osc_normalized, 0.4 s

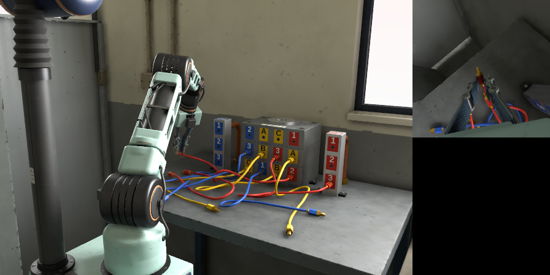R 636 355 91, 19 37 -91, 90 -44 0, 15. Base. Camera -515 -555 474, 81 55 -23, 56 -83 0

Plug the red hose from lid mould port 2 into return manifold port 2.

[-0.180, -0.146, 0.110, -0.013, 0.000, -0.418, 1.00, 0.000, 0.000, 0.000]
